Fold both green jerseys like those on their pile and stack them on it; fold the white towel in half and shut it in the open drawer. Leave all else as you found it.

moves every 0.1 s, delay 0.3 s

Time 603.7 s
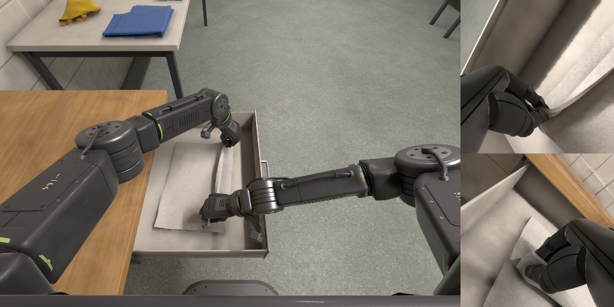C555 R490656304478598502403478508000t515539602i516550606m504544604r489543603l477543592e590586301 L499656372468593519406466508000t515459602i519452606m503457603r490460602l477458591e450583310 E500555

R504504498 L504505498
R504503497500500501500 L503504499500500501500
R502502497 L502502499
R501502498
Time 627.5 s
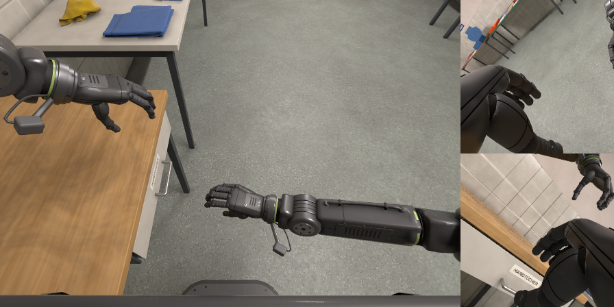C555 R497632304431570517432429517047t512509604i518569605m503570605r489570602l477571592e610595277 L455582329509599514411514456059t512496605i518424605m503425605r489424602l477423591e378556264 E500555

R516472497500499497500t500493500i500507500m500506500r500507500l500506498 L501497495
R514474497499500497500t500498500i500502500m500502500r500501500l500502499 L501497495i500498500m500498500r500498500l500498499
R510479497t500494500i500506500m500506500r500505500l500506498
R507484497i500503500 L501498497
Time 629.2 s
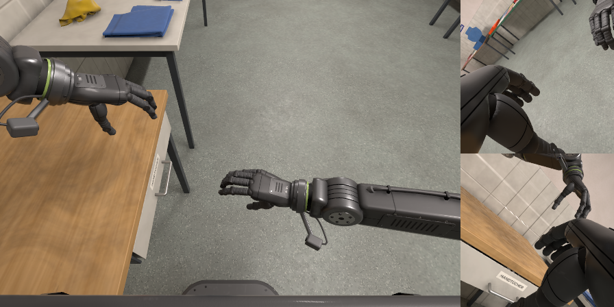C555 R507615303435574516428433518070t512498604i518580605m503581605r489581603l477582589e621579272 L456580327509599514411514456070t512502605i518420605m503420605r489419602l477420590e378555263 E500555

hold
hold
hold
hold
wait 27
done
